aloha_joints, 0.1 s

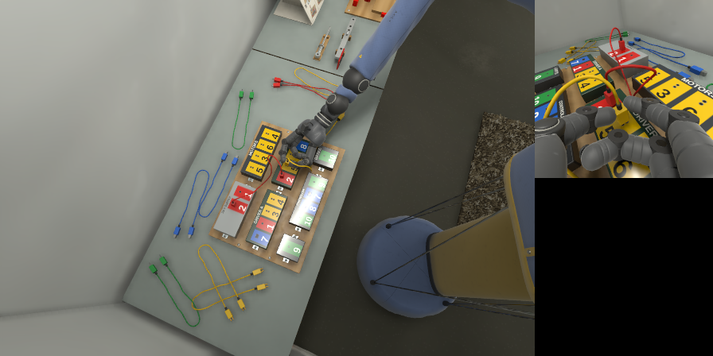R joints 52 68 -102 106 11 -1 164, 701 -296 923, 62 61 -49, 61 -77 -20, 0, tips 0 -21 165, 15 8 175, -15 -26 118. Torso joints 939. Base. Camera 703 134 2005, 6 -32 -95, -100 -4 -5
[0.910, 1.185, -1.786, 1.856, 0.196, -0.011, 2.858, 0.00, 0.000, -0.021, 0.165, 0.015, 0.008, 0.175, -0.015, -0.026, 0.118, 0.939, 0.000, 0.000, 0.000]

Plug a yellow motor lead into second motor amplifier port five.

[0.908, 1.183, -1.786, 1.853, 0.198, -0.010, 2.858, 0.00, 0.000, -0.019, 0.164, 0.015, 0.003, 0.172, -0.015, -0.025, 0.118, 0.939, 0.000, 0.000, 0.000]
